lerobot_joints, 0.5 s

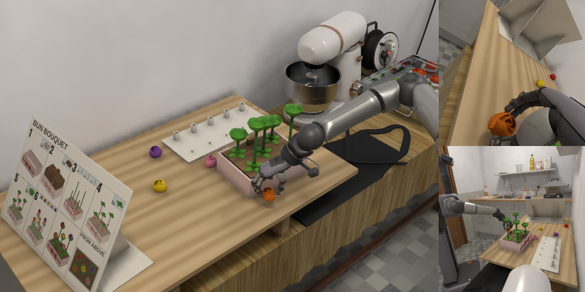R joints 118 78 44 109 -112 -37 33, 498 -300 185, 0 0 -100, 99 14 0, 37, tips 13 14 105, 20 64 106, 5 64 105, -9 35 50. Torso joints 700. Base. Camera 564 830 1167, 5 -80 -59, -100 -8 2
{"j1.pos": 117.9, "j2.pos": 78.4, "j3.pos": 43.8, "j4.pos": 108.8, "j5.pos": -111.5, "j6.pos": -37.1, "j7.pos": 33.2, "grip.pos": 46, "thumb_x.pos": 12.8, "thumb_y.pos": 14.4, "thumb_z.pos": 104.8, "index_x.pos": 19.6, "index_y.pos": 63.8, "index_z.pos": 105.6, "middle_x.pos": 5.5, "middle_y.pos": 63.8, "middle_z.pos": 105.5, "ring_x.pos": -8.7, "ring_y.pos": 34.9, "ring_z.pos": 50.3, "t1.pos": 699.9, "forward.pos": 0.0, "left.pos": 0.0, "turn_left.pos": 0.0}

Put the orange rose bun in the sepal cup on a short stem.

{"j1.pos": 135.4, "j2.pos": 91.6, "j3.pos": 53.5, "j4.pos": 109.2, "j5.pos": -92.8, "j6.pos": -61.8, "j7.pos": 7.2, "grip.pos": 25, "thumb_x.pos": 12.8, "thumb_y.pos": 20.3, "thumb_z.pos": 103.7, "index_x.pos": 19.5, "index_y.pos": 60.7, "index_z.pos": 105.0, "middle_x.pos": 5.5, "middle_y.pos": 59.4, "middle_z.pos": 104.3, "ring_x.pos": -8.6, "ring_y.pos": 35.0, "ring_z.pos": 50.9, "t1.pos": 699.9, "forward.pos": 0.0, "left.pos": 0.0, "turn_left.pos": 0.0}
